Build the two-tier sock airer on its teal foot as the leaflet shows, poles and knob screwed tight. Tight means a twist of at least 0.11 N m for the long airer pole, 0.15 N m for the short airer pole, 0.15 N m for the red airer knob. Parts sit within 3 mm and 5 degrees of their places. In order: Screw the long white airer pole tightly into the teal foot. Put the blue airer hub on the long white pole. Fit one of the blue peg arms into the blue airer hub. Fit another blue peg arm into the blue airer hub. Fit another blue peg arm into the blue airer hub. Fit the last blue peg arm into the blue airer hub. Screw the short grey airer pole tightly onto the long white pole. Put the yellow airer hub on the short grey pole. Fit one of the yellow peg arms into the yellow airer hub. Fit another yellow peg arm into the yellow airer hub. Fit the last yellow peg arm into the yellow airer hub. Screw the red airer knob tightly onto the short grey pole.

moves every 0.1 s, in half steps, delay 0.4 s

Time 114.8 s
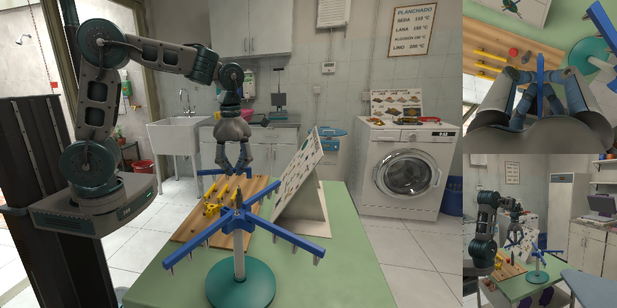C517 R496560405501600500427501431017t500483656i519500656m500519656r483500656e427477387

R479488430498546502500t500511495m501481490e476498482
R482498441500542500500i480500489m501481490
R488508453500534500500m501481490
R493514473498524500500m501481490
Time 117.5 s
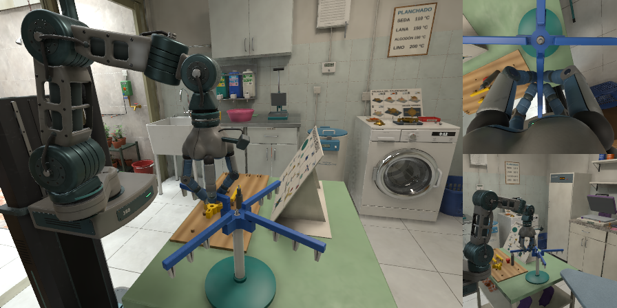C517 R485562370500600500401500489016t500483657i519500656m500519656r483500656e416477376

Ri481499490m502482490
Ri481499490m502482490
Ri481499490m502482490
Rt500508496i485499492m502486493r514499492
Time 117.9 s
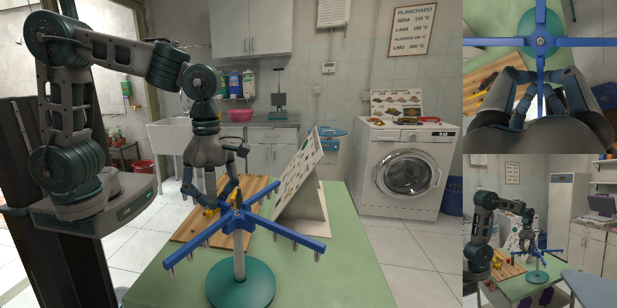C517 R485565370500600500401500489016t500483657i519500656m500519656r483500656e416477376

R500502500t500503499i495500498m501495498r505500498
Rt500499500i501500500m500501500r499500500
Rt500497500i503500500m500503500r497500500
R500496500t500495500i505500500m500505500r495500500
R500482500t500491500i508500500m500508500r492500500
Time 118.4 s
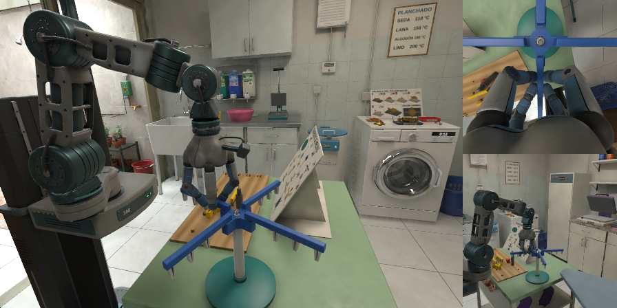C517 R485565370500600500401500489017t500483657i519500656m500519656r483500657e416477376

R500468500t500491500i508500500m500508500r492500500
R502458504500492500500t500495501i503500501m500503501r495500501
R503456508500480500500i501500501
R506464520500460500500
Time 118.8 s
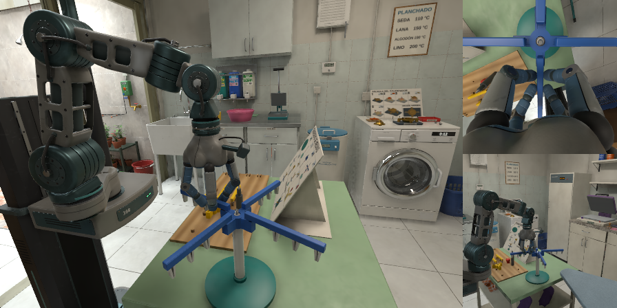C517 R485564370500600500401500489028t500477657i524500657m500524657r478500657e416477376

R509472533500442500500
R514484547500430500500
R517496557500424502500m500501500r499500500
R520506566500422502500t500499500
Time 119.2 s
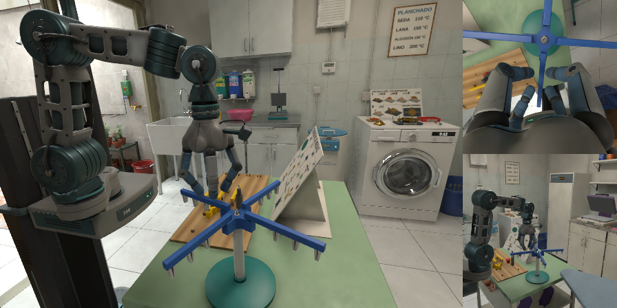C517 R485555372500600500404500474036t500472658i528500658m500527657r473500658e414476377

R523514572500422500500
R523520576500422500500
R523524574500422500500i501500500m500501500
R523526572502422500500
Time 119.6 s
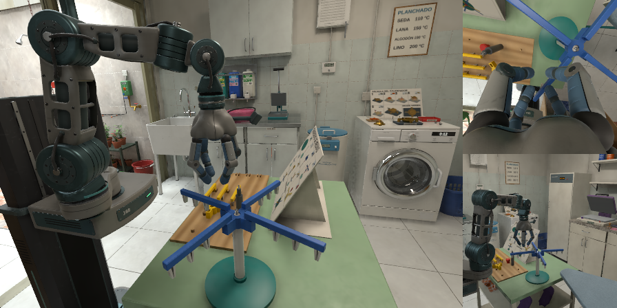C517 R489554384500600500431500427036t500472658i528500658m500528658r472500658e418476380

R521528568502422500500
R518526563502422498500
R517526557500422498500t500499500i501500500m500501500r499500500
R515526551500422500500e528514517
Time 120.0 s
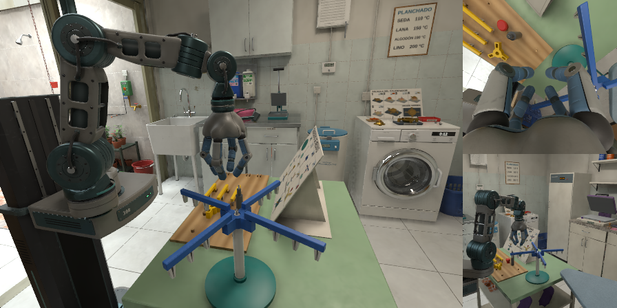C517 R494558400499600500482500402038t500471658i528500658m500529658r472500658e425477385

R514526547500422500500
R512526539502422500500
R511524535502422500500t500499500i501500500r499500500
R509524527502422500500
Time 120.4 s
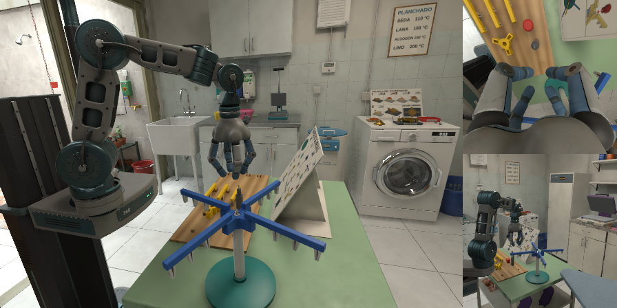C517 R497564412500600499540500408040t500471658i529500658m500529658r471500658e432479390

R506522522500422500500
R503522516500428500500
R503520512500436500500
R503516506502454500500
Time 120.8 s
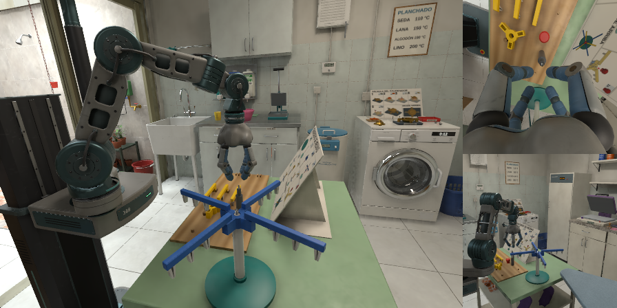C517 R500570420500600500583500445041t500470658i530500658m500530658r470500658e437481393

R500512502500474500500
R500508500500488498500
hold
hold
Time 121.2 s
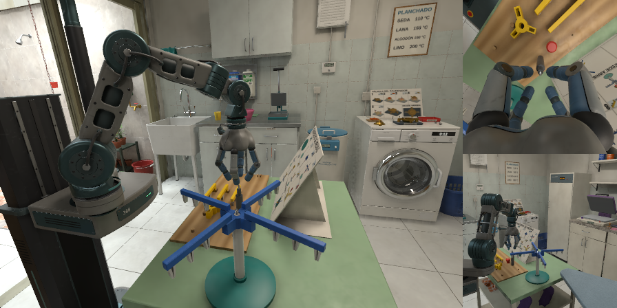C517 R500574422499600500599501488041t500470658i530500658m500530658r470500658e439482395

R498518502500502502500
R496540504
R498558504500502500500
R498566502
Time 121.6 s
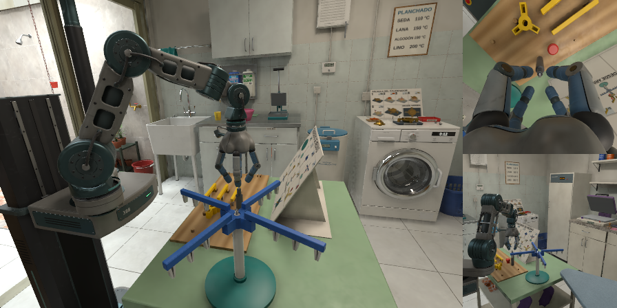C517 R500575422500600500600500493041t500470658i530500658m500530658r470500658e439483395

R500562500
R500552500
R498538500
R498526500t500507500i493500500m500494500r507500500e508514503
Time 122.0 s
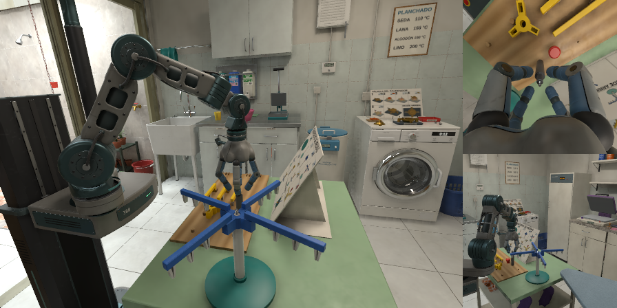C517 R500586423499600500600501492041t500470658i530500658m500530658r470500658e443485397

R500514500t500513500i487500500m500488500r513500500e502510500
Rt500513500i487500500m500488500r513500500e502506500
Rt500503499i496500499m500497499r504500499
Rt500507496i489500495m500489495r511500495
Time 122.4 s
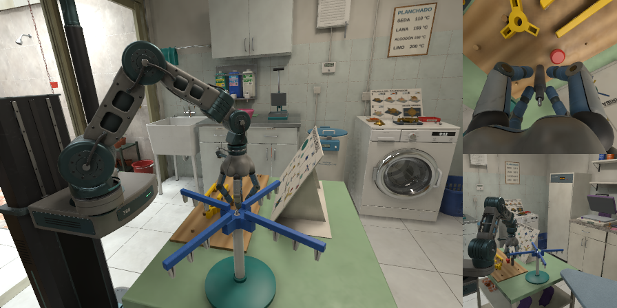C517 R500595423499600500600500492039t500471658i529500658m500529658r471500658e446488399

Rt500512493i481500490m500481490r519500489
Rt500516492i476500487m500475487r525500486
Rm500477487
Rr523500487
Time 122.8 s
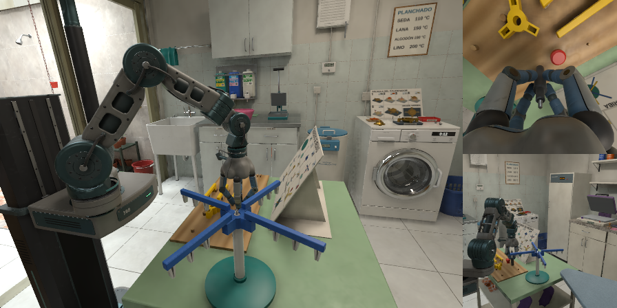C517 R500595423500600500600500492021t500480657i520500657m500521657r480500658e446489399

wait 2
R500482500500488500500
R500460496500474500500
R499438486500456500500
R499424470500440500500
R499414448500432500500
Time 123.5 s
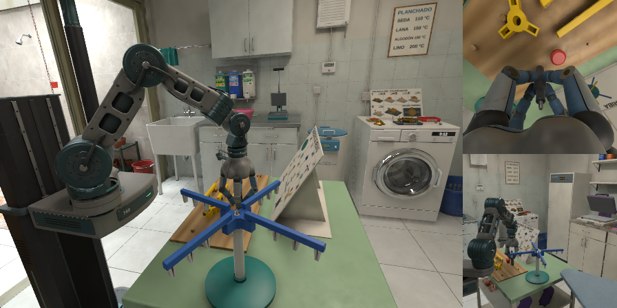C517 R500594423500600500600500495018t500482656i518500657m500519657r482500657e446488398

R499408428500428500500
R498408412500426500500
R499412404500426500500
R498418398498426500500
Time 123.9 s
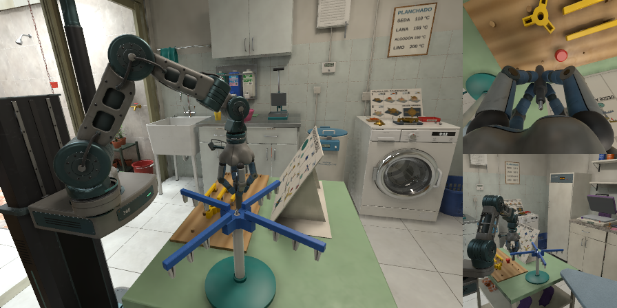C517 R500579417500600500594500535018t500482656i518500657m500519657r482500657e439483393

R498422396498426502500
R498424396498426502500
R498428398498426500500
R499438404500426500500
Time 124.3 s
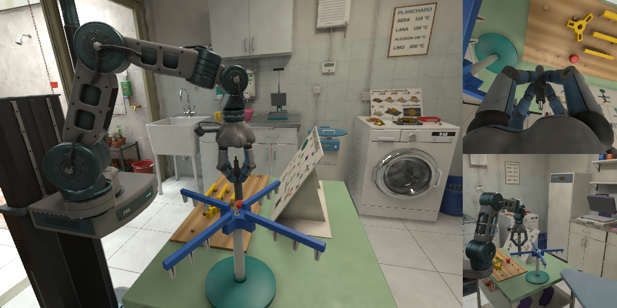C517 R499560397501600501562499579017t500482656i518500657m500519657r482500657e430479384

R500448412500426500500
R501462422498426500500e505514471
R499476430498428500500e509520467
R497498446500430500500e507524463
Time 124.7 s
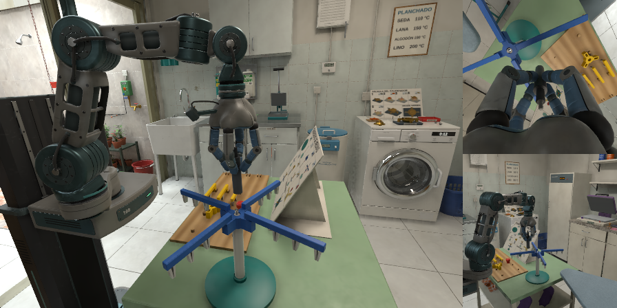C517 R499545376500600501512499599017t500482656i518500657m500519657r482500657e427479377

R500516460500434500500e505528467
R500524478500452500500
R499522492500470500500
R500512500500486498500
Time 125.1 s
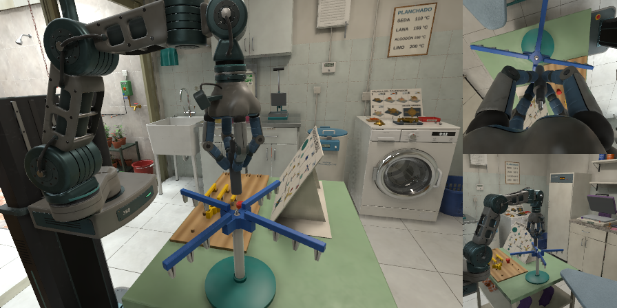C517 R499540361500600500460500591017t500482656i518500657m500519657r482500657e428482370

R500506500
hold
hold
hold
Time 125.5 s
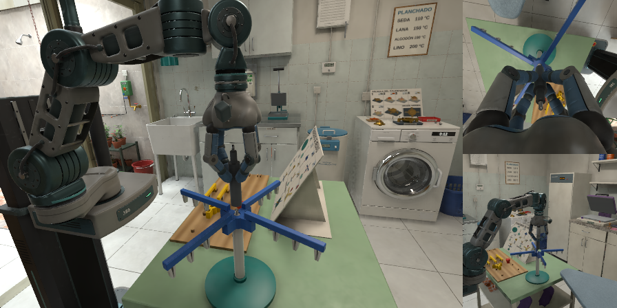C517 R499544358500600500437500578017t500482656i518500657m500519657r482500657e428488367

R500502498500472500500
R502504496500448500500
R502508496500462502500
R502510498500486502500
R500510500
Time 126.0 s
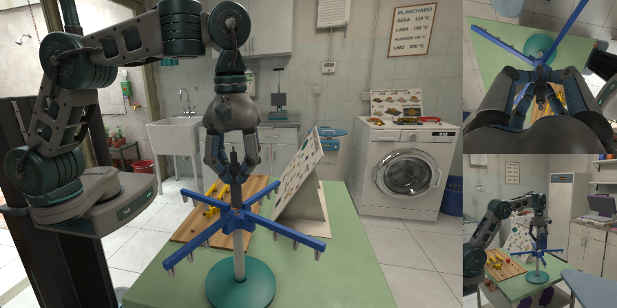C517 R499544358500600500436500577017t500482656i518500657m500519657r482500657e428488366

R498510500
R500512504
R501512506
hold
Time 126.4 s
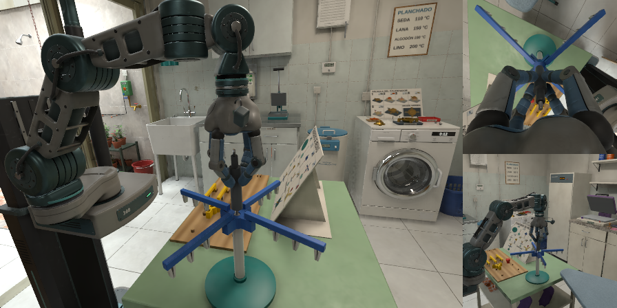C517 R499546358499600500420499560017t500482656i518500657m500519657r482500657e430490365

hold
R502500498500500498500t500513494i477500487m500476487
hold
hold
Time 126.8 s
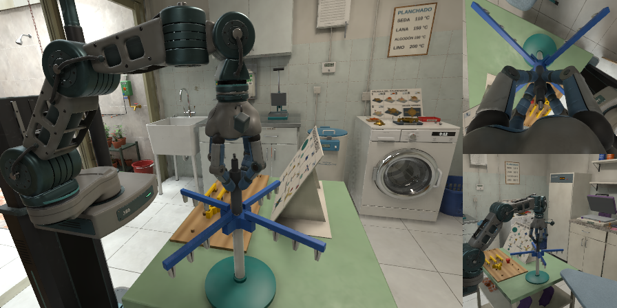C517 R499548359499600500420499560017t500483656i518500657m500519657r482500657e430492365

R502500498500544500500t500516492i474500484m500473484r527500484
R502500498500588500500t500519489i468500478m500467478r532500478
R502500498500608500500t500520489r533500478
R502500498500610500500m500466477
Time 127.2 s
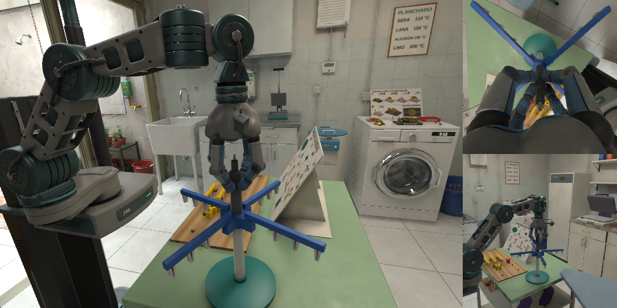C517 R499548359500600500420500560018t500482657i518500657m500519657r482500657e430493365

R502498500500600498500i468500478
R502498500500590498500
R502500500500590500500
R502500500500600500500e509506515
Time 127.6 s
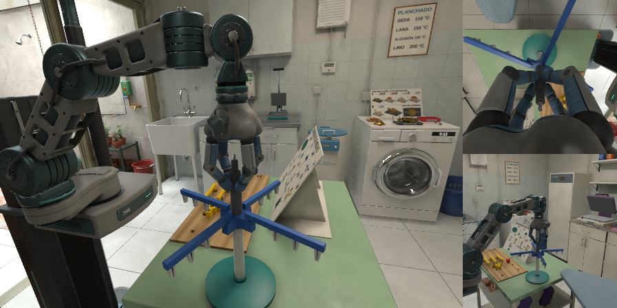C517 R499549359499600500468500595017t500483656i518500657m500519657r482500657e428492367

R504498498500606500500
R502500498500610498500
R504500500498610498500
R504500498498610500500
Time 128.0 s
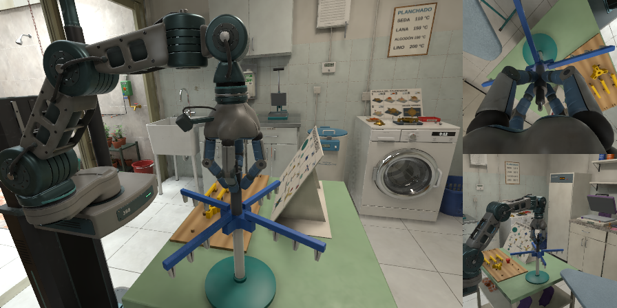C517 R499549359499600500536500593017t500483656i518500657m500519657r482500657e429492370

R504500498498610500500
R504500498498610500500
R504500498498610500500
R504500498498610500500
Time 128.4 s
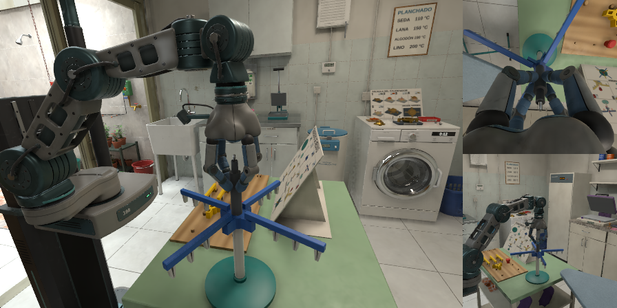C517 R499549359500600500592500540017t500483656i518500657m500519657r482500657e431493372

R504500498498610500500
R504500496498610500500
R504500496498610500500
R502500498498610500500e513496505
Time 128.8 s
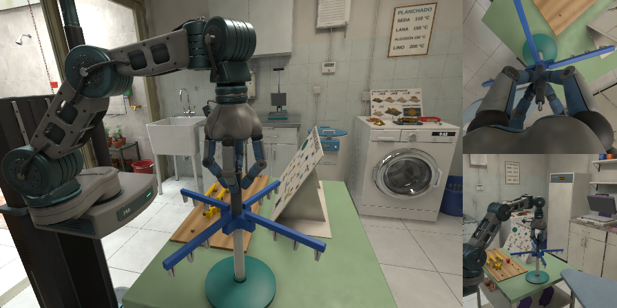C517 R499549359499600500592501462017t500483656i518500657m500518657r482500657e435492374

R502500498498610500500e502496502
R502500496498610500500e500498500
R502500496500610500500e506500499
R502500496500610500500e500500498
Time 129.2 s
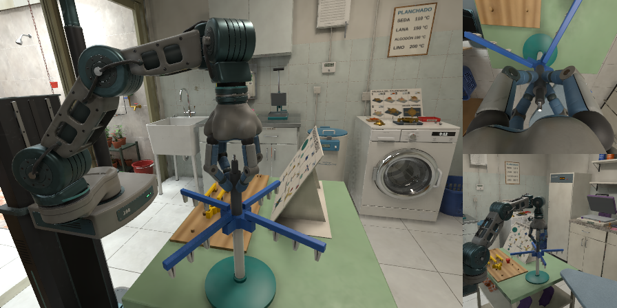C517 R499549359500600500537501407017t500483656i518500656m500518657r482500657e439492376

R502500498498610500500e502500502
R502500498498610500500e498498500
R502500498498610500500e498498500
R500498498500610500500e502500500
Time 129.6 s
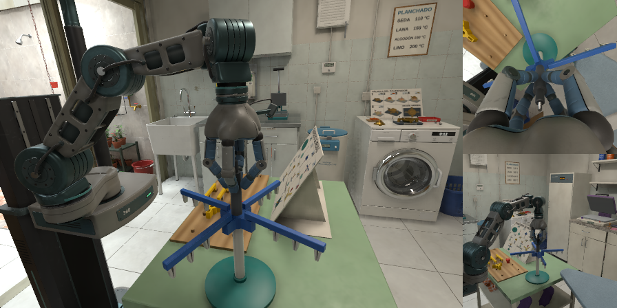C517 R499549359500600501459500409017t500483656i518500656m500518657r482500657e440492376

R502500498500610500500e500502498
R502500498500610500500e500502498
R502500498498588500500
R502500498498546500500
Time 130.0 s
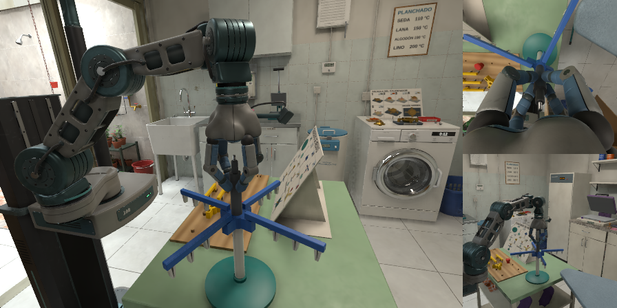C517 R499549359499600500406500466017t500483656i518500656m500519657r482500657e440492376

R502498498500514500500
hold
hold
R502498498498494500500t500511495i481500490m499480489r520500489
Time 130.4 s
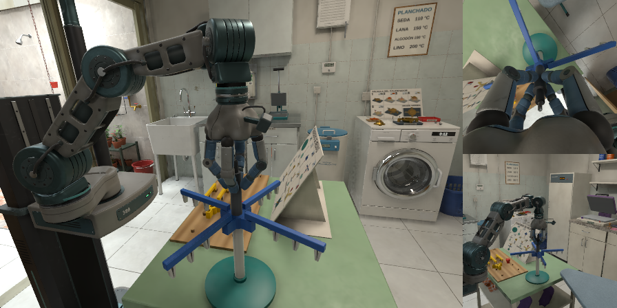C517 R499549359500600500406500533017t500483656i518500656m500519657r482500657e440492376

R502498498500486500500t500501499i498500499m500498499r502500499
R502496498500474500500t500498500i502500500m500502500r498500500e485500495
R500498498500458500500t500496500i504500500m500504500r496500500
R500498500500428498500t500492500i507500499m500506499r493500499
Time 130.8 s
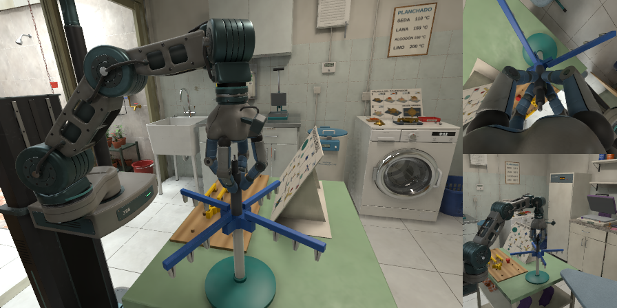C517 R499549359499600500406499535017t500483656i518500656m500519657r482500657e441492376

R500498500500398500500t500492500i507500500m500507499r493500499
R498498500500384500500t500494501m500504500r495500500
R498498500502380500500i503500501
R500498500502382500500
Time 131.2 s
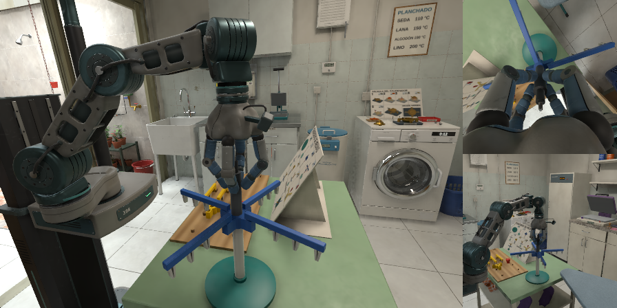C517 R499549358499600500401499512024t500480657i521500657m500523657r478500658e437492375

R500498500502382500500
R500498500502382500500
R500498498502382500500
R500498498502384498500
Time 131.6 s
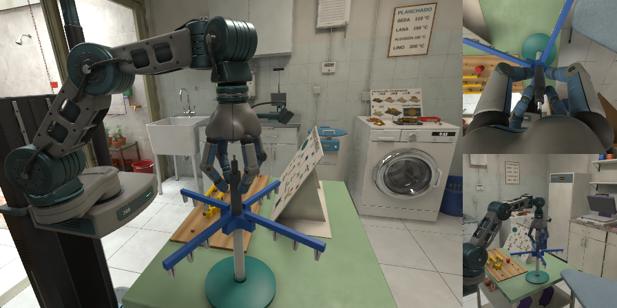C517 R499549358499600499426499433036t500472657i527500657m500528657r472500657e432491373

R502498500502384500500
R500496500502384500500e494516474
R502498500502386500500
R499500494500386500500
